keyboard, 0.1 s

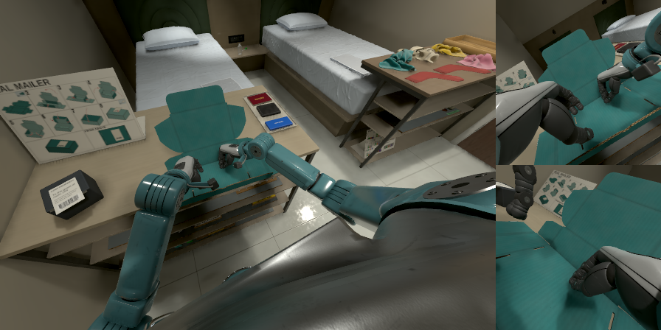R -101 545 403, -34 93 -14, -65 -13 75, 0, tips 13 47 123, 21 50 125, 3 47 121. L -150 447 284, 18 96 22, 38 14 -91, 41, tips 15 -19 125, 22 -74 125, 4 -75 125. Base. Head -27 53. Camera 562, 0 80 60, 100 0 0

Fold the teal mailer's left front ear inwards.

L> a7 f3 s11 i1 e3 j1
